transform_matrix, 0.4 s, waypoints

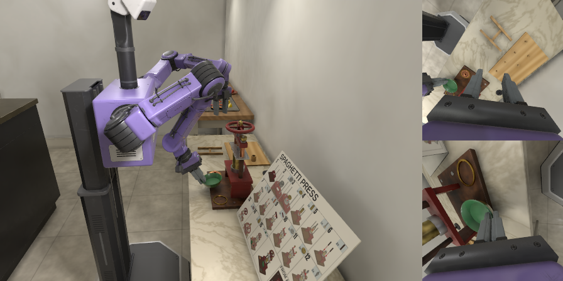R 314 -34 53, 54 -5 -84, -83 12 -54, 6. L 432 248 262, 0 0 -100, 88 48 0, 44. Base. Camera 229 -991 673, 12 90 -41, 99 -12 1
right matrix: -0.126 -0.835 0.536 0.314 -0.992 0.115 -0.053 -0.034 -0.017 -0.538 -0.843 0.053; gripper: 0.006
left matrix: -0.480 0.877 0.000 0.432 0.877 0.480 0.002 0.248 0.001 0.001 -1.000 0.262; gripper: 0.044
base: 0.000 0.000 0.000

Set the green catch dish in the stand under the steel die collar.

right matrix: -0.126 -0.834 0.537 0.353 -0.992 0.116 -0.054 -0.036 -0.017 -0.539 -0.842 0.049; gripper: 0.000
left matrix: -0.479 0.878 0.000 0.432 0.878 0.479 0.003 0.248 0.003 0.002 -1.000 0.262
